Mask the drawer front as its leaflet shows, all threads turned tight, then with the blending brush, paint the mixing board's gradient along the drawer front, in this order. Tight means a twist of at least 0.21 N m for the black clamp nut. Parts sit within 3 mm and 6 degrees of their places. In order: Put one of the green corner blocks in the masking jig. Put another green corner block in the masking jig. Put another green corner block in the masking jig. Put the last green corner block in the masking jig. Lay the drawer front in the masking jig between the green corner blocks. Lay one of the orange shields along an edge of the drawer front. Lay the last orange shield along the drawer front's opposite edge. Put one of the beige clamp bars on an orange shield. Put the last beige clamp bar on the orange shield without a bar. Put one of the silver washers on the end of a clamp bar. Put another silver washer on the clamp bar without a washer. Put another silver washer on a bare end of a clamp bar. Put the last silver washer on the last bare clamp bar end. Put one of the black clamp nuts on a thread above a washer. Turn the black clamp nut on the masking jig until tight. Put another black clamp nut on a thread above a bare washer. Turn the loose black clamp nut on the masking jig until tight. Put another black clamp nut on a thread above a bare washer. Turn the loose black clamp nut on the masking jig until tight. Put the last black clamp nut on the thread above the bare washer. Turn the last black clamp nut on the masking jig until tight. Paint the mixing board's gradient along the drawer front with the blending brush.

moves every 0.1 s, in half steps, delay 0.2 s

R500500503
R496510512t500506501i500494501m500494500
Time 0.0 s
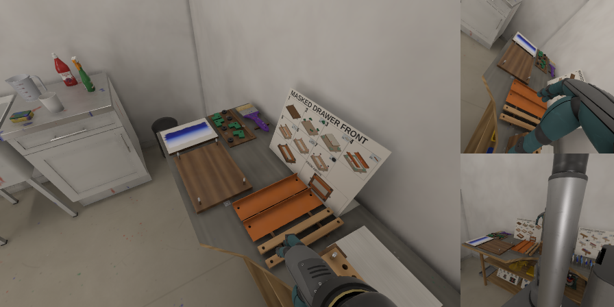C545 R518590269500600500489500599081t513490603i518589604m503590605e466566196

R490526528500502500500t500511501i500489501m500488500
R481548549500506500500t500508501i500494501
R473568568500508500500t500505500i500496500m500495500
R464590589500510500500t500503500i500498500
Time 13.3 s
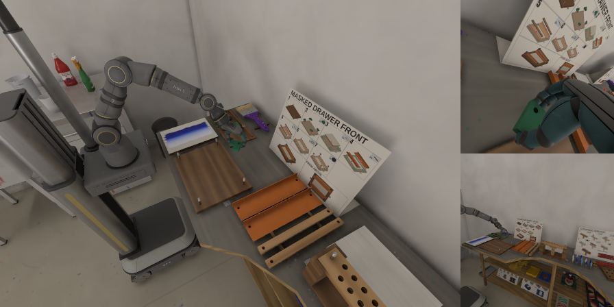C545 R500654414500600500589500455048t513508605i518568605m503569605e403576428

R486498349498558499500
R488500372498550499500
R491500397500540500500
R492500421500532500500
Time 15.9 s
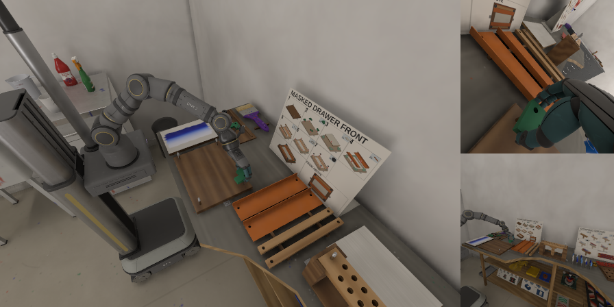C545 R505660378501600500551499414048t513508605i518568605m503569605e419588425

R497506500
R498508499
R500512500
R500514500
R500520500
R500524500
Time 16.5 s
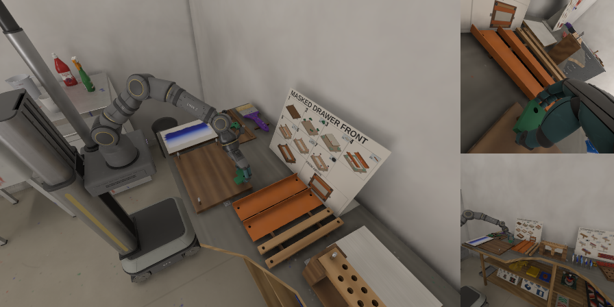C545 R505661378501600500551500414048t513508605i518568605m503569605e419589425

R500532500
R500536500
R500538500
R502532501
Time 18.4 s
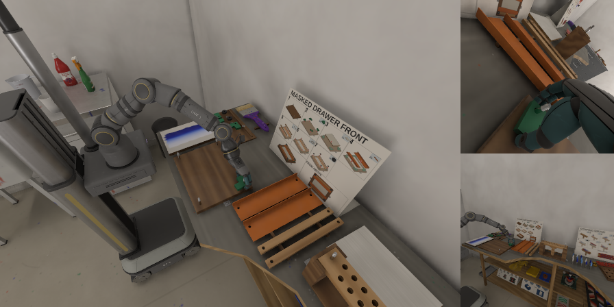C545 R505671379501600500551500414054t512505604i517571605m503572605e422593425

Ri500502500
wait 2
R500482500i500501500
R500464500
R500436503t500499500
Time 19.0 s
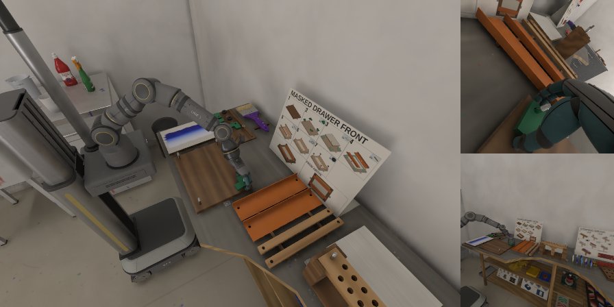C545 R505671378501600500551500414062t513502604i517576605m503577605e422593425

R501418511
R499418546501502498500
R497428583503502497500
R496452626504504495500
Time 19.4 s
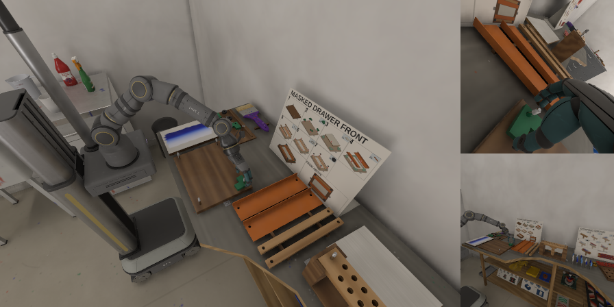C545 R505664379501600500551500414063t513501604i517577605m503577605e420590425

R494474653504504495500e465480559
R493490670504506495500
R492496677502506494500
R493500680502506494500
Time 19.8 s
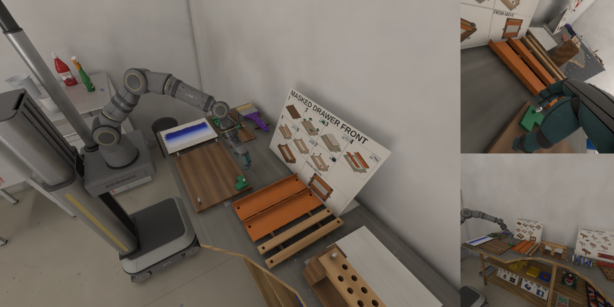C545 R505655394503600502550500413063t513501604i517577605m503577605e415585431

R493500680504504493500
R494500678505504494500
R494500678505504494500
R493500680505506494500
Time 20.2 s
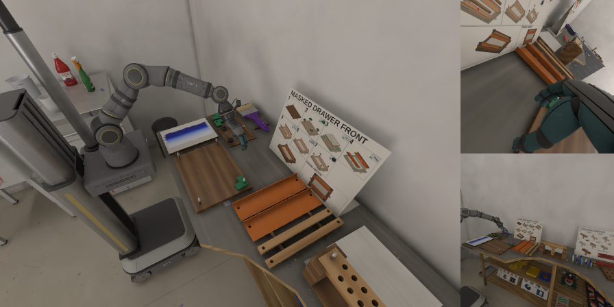C545 R504654421507600503548499412063t513501604i517577605m503577605e410586442

R494500678504506493500
R493500673504506493500
R492504661
R494520634504504495500
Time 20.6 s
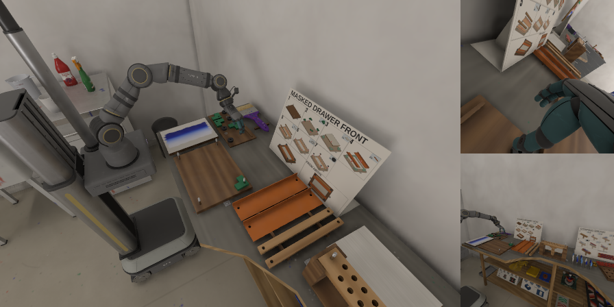C545 R503654447510599505545500411063t513501604i517577605m503577605e409590451

R495538601
R497548564
R498546534
R499534514501500498500
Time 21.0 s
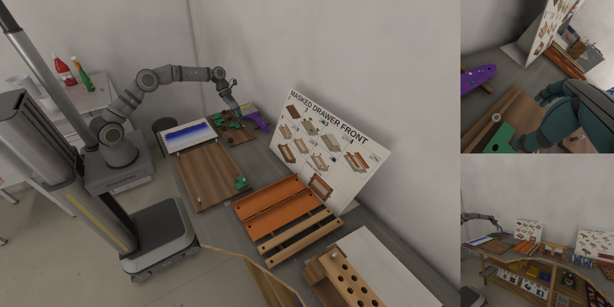C545 R502656469513599506543500410063t513501604i517577605m503577605e410600458

hold
R500508500
hold
hold
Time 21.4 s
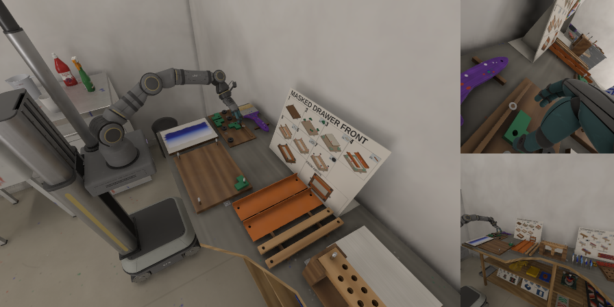C545 R501662474514599506543500410063t513501604i517577605m503577605e411604460

hold
hold
R503498497
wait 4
R501514498
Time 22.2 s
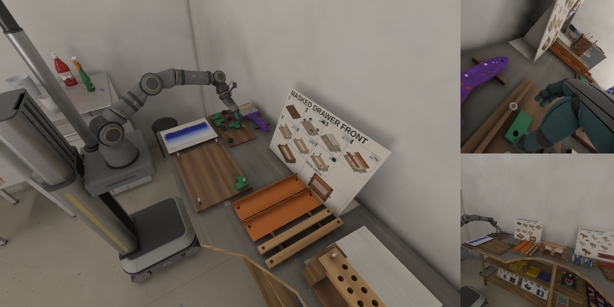C545 R502663474514599507543500410063t513501604i517577605m503577605e411604460

R500530500
R500546500
R500550500
R501546498
R501538498
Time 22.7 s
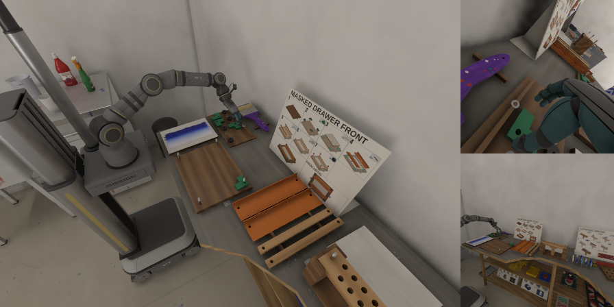C545 R502666474514599506543500410063t513501604i517577605m503577605e412605460

R501526498
hold
hold
hold
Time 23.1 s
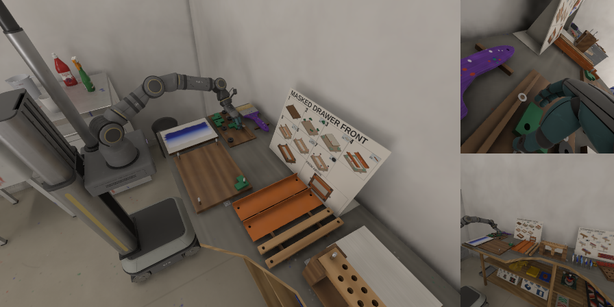C545 R502672474514599506543500410063t513501604i517577605m503577605e412608461

hold
Rt500505500i500495500m500495500
hold
Rt500505500i500495500
Rt500505500i500495500m500495500
Rt500505500i500495500m500495500
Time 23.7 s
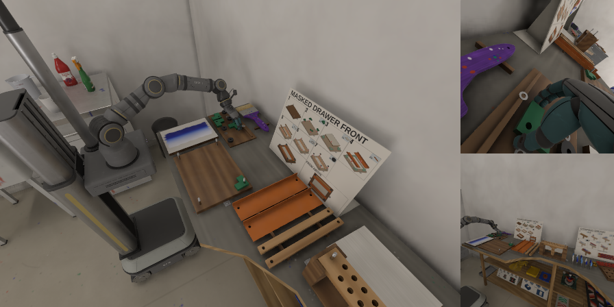C545 R502673474514599506543500410058t513504604i517574605m503575605e412608461

Rt500505500i500495500m500495500
Rt500499500i500501500m500495500
Rt500499500i500501500m500495500
Rt500501500i500499500m500499500
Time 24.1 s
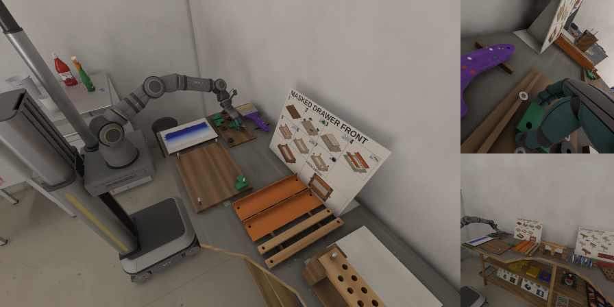C545 R502673474514599506543500410051t513507604i517570605m503571605e412608461

Rt500510500i500494500m500498500
Rt501518498i500489499m500496499
Rt501522498i500487499m500494499
Rt501520497
Rt501520497i500486498m500492499
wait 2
R500480500i499486498
R500458500
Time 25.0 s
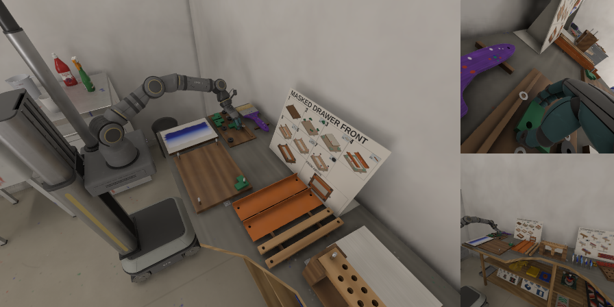C545 R502673474514599506543500410048t513509605i518569605m503570605e412608461

R500428497
R496408489
R481406464500502500500
R460418429
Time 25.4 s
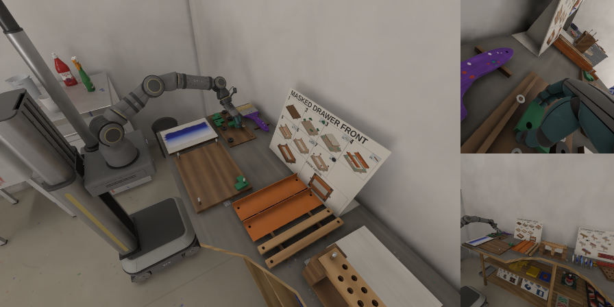C545 R502669474514599506543500410048t513509605i517569605m503569605e412606460

R436444391500506500500
R418468363
R409488349499508502500
R408498347500508503500
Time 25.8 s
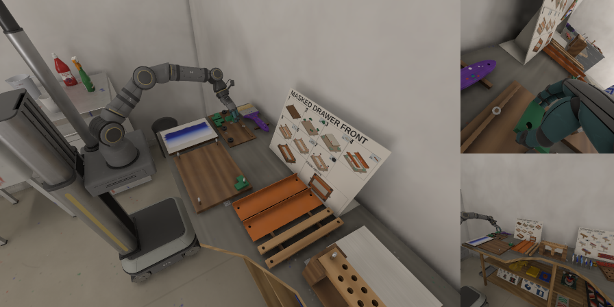C545 R498656466515599506542500409048t513509605i517569605m503569605e406594458

R416508362500508503500
R427516384
R449526417499504502500
R466532447
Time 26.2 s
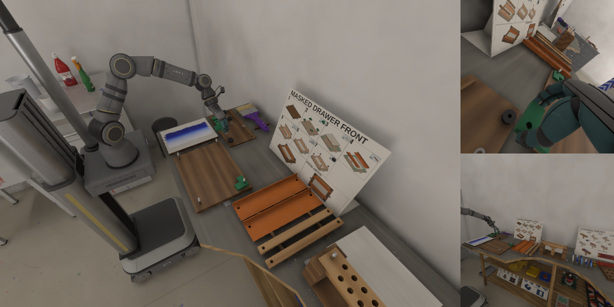C545 R485654444515599506538500408048t513509605i517569605m503569605e394579449

R483526470
R493516486
hold
hold
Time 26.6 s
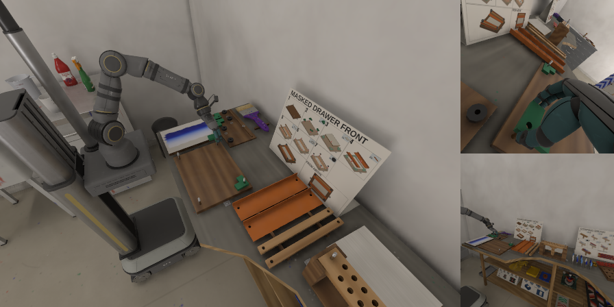C545 R478658433515599506537500407048t513509605i517569605m503569605e391575446

hold
R501502498500500503500
R503506500
R503508500
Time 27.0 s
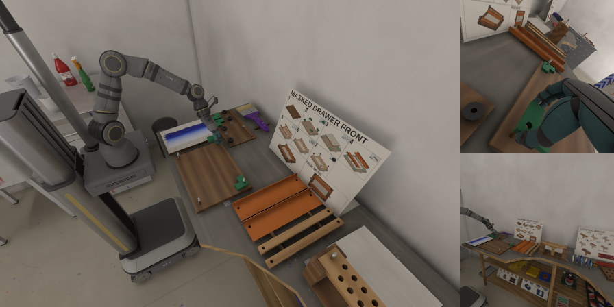C545 R478659433514599505537500407048t513509605i517569605m503569605e391575446

R503510500
R500510500
R500514500
R500520500
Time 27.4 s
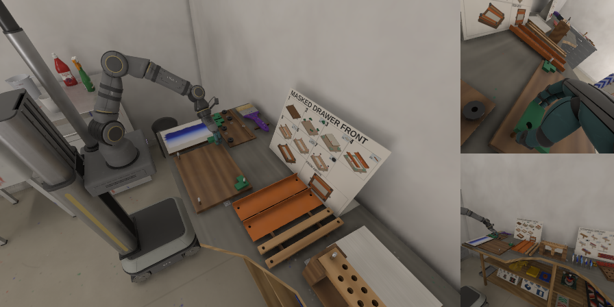C545 R478660433513599505537500407048t513509605i517569605m503569605e392576446

R500526500
R500532500
R500536500
R501536498
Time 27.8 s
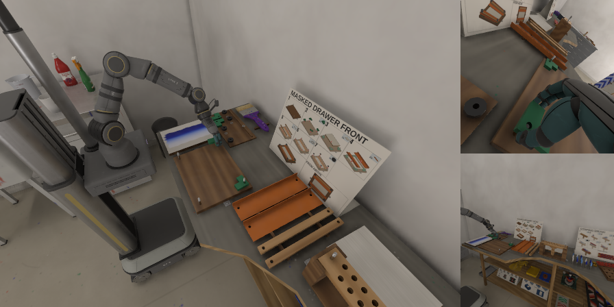C545 R478663433513599505537500407048t513509605i517569605m503569605e392577447

R501534498
R502526501
R502520501
hold
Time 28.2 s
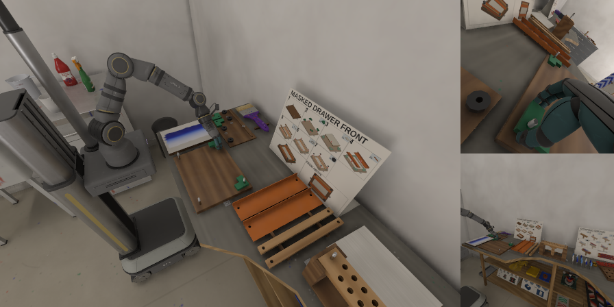C545 R478669433513599505537500407048t513509605i517569605m503569605e394579450

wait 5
R500502500
hold
hold
Rt500510499i500493499m500496499
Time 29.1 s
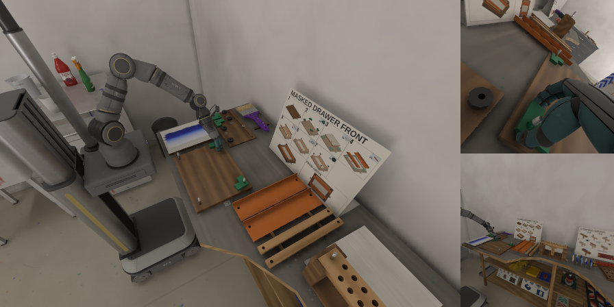C545 R478671433513599505537500407048t513509605i517569605m503569605e395580451

Rt500499500i500499500m500499500
Ri500501500m500501500
Rt500499500i500502500m500502500
Rt500499500i500502500m500503500
Rt500498500i500503500m500504500
R501502498t500494500i500506500m500507500
Rt500496500i500505500m500508500
Rm500508500
hold
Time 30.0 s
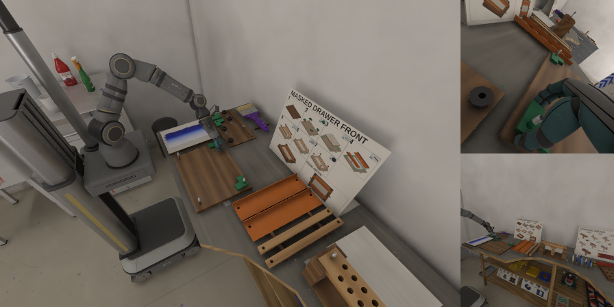C545 R478671433513599505537500407058t513503605i518575605m503574605e395580451

Rm500504501
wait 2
R501482498
R502462501
R501430506502496501500m500500501
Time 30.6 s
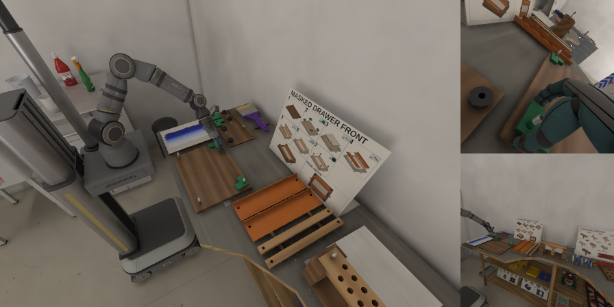C545 R478671433513599505537500407063t513502604i518577605m503578605e395580451

R500410516499488502500m500497500
R498416540499468502500
R498436566497448503500
R496462587498432506500
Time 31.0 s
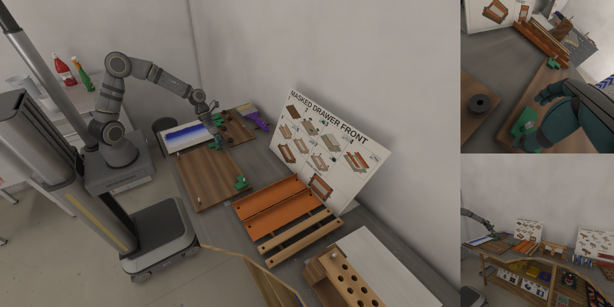C545 R478663434513599506538500408064t513502604i518577605m503580606e392577448

R496482597496424507500
R495492601495422506500
R495498601496420505500
R495498604495420503500
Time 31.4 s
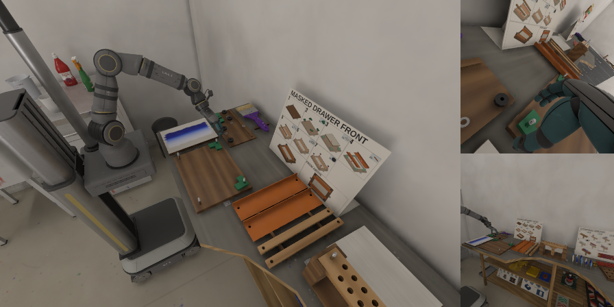C545 R477655445509599507563500423063t513502604i518577605m503578606e387572443

R496498603496420502500
R495498604496420502500
R495498604496420502500
R493498603494420501500
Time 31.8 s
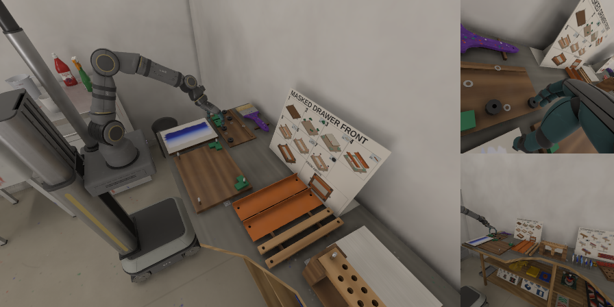C545 R476655460503600507589500455063t513502604i518577605m503577606e386571441

R493500603494420501500
R495500601493420499500
R496504600494422501500
R495518591496430499500
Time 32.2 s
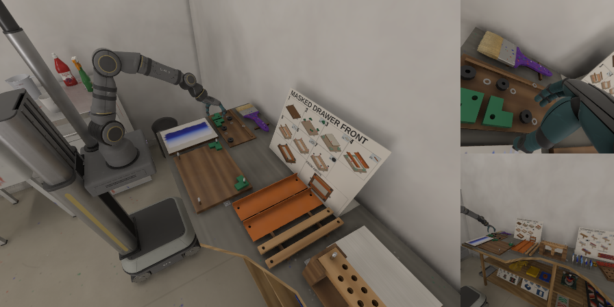C545 R475655476500600504600500495063t513502604i518577605m503577606e387571440

R495534579496440499500
R497544554498458499500
R499546533500474500500
R500536513
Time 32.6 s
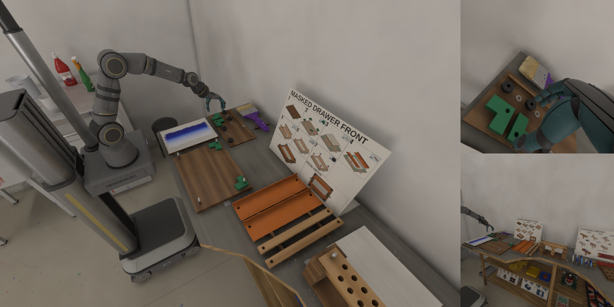C545 R474657490499600500595501532063t513502604i518577605m503577606e392573440

hold
hold
hold
hold
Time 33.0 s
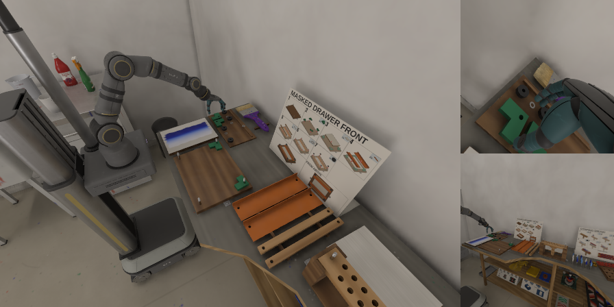C545 R473663494499600500590501543063t513502604i518577605m503577606e396576442

hold
R500514500
R500530500
R500544500
R501550498
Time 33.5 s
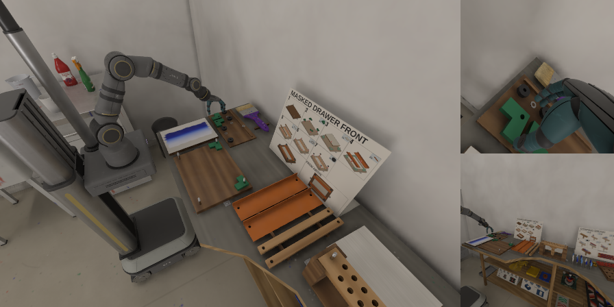C545 R473663494499600500590500543063t513502604i518577605m503577606e396576442

R501546498
R501540498
hold
R500514500
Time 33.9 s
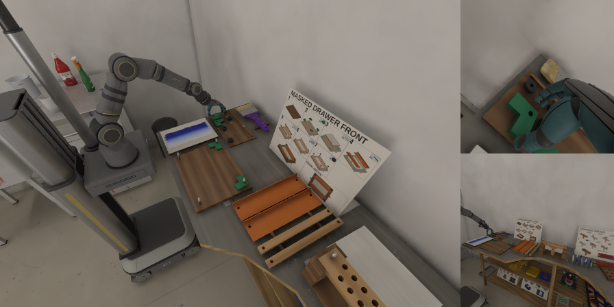C545 R473670494499600500590501543063t513502604i518577605m503577606e398578444

hold
hold
hold
Rt500505500i500495500m500495500
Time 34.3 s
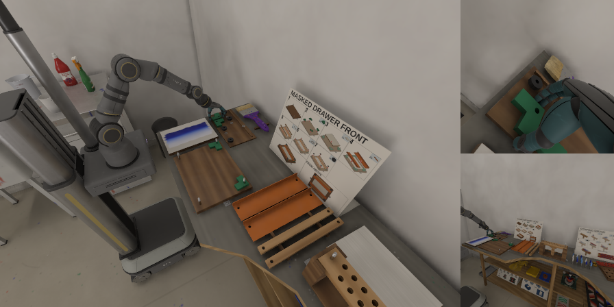C545 R473673495499600500590500543063t513502604i518577605m503577606e399579446

hold
Rt500505500i500495500
Rt500505500i500495500m500495500
Rt500504500i500495500m500495500
Rt500499500i500499500m500495500
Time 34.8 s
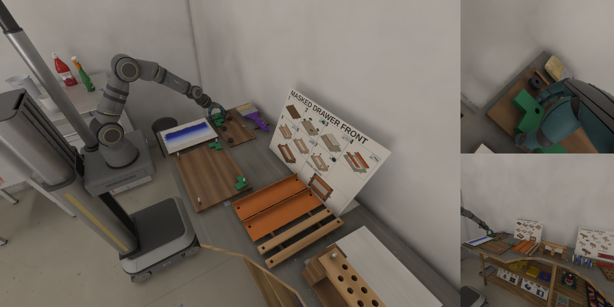C545 R473673495499600500590500543054t513506604i517572605m503574606e399579446

Rt500499500m500495500
Rm500495500
Rm500498500
Rt500508500i500495500m500498499
Rt501516499i500491500m500496499
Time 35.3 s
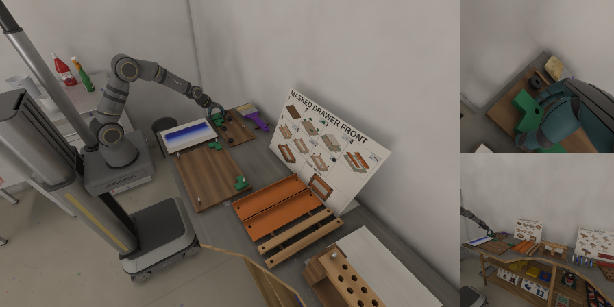C545 R473673495499600500590500543052t513506604i518570605m503570606e399579446

Rt501521498i500487499m500494499
R501500498m500494499
Rt501520497i500487498m500492498
Rt501520497
Rm500492499
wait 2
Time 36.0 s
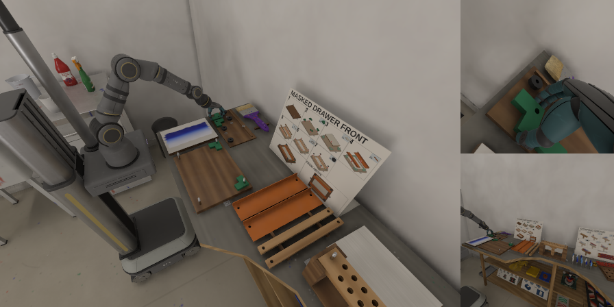C545 R473673495499600500590501543048t513508605i518568605m503569605e399579446

R501480498
R501460498
R501430498
R502412494500502500500
R515406466500510500500
R530414432500522500500
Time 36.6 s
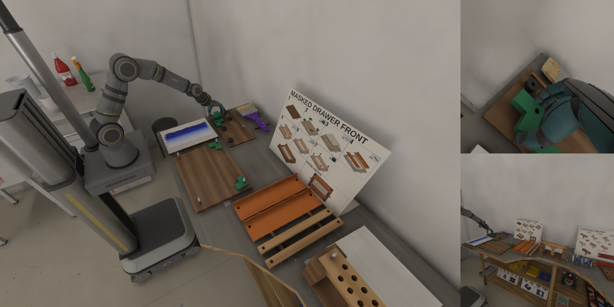C545 R473669494499600500590501543048t513508605i518568605m503569605e398578444

R547440389500534500500
R558466356500546500500
R561486333500552500500
R557494322500556500500
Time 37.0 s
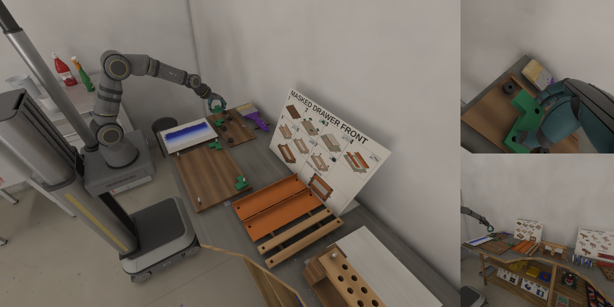C545 R477656487500600500594500535048t513508605i518568605m503569605e394573438

R547496316500556500500
R537498313500558500500
R525500311500558500500
R516500309500558500500
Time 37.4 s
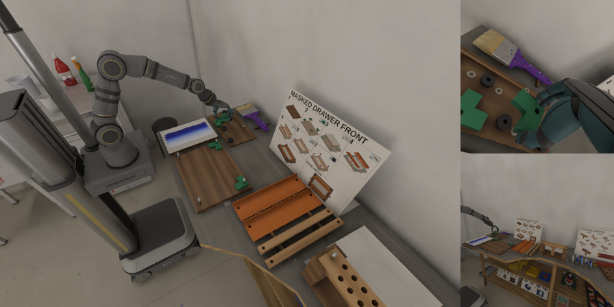C545 R486655462500600501600500508048t513508605i518568605m503569605e394572434

R506500309500558500500
R493500309499560502500
R482500310497560500500
R471500311497560500500
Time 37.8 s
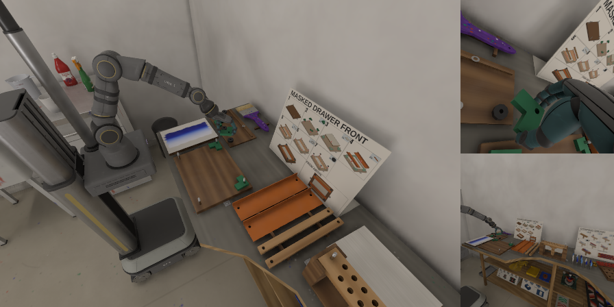C545 R489655434500600502598500479048t513508605i518568605m503569605e394571430

R460498315498560499500
R450498317500560500500
R436498322500562500500
R428500325499562502500
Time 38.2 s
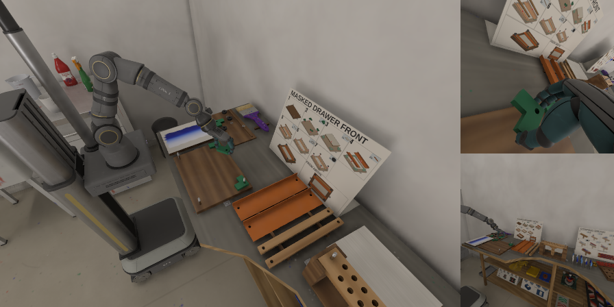C545 R486655405500600501586500450048t513508605i518568605m503569605e394570427

R418500335499560502500
R413502347499558502500
R419506369500552500500
R428514392500544500500
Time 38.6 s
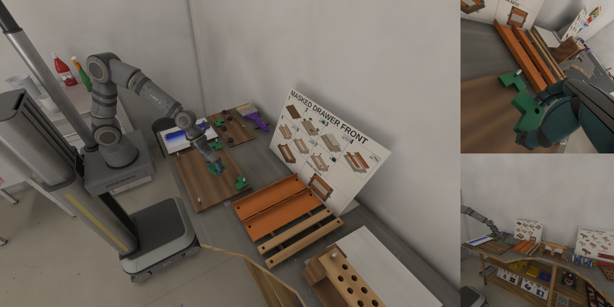C545 R476655379500600501566501425048t513508605i518568605m503569605e394570423

R448524424500530500500
R467532452499520502500
R483526476
hold
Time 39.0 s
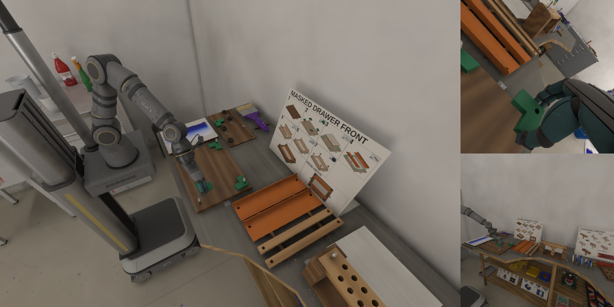C545 R465656361501600501546501411048t513508605i518568605m503569605e395570421

hold
R500502500
hold
hold
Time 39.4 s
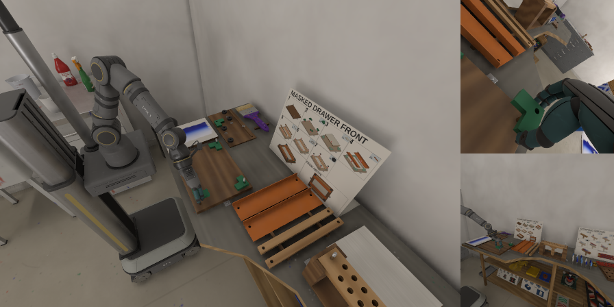C545 R463659358500600501542501409048t513508605i518568605m503569605e397571421

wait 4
R502502501498500499500
R500504500
R500506500
R500508500
R500510500
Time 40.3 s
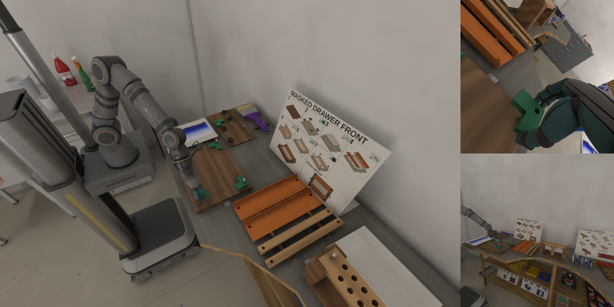C545 R463660358500600500542500409048t513508605i518568605m503569605e398571422

R500514500
R500520500
R501526498
R501534498
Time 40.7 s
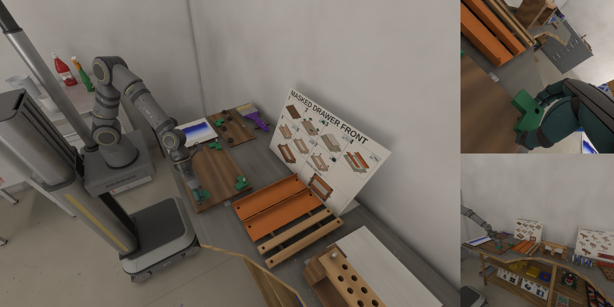C545 R463661358501600500542500409048t513508605i518568605m503569605e398572422

R500538500
R500538500
R500534500
R501526498
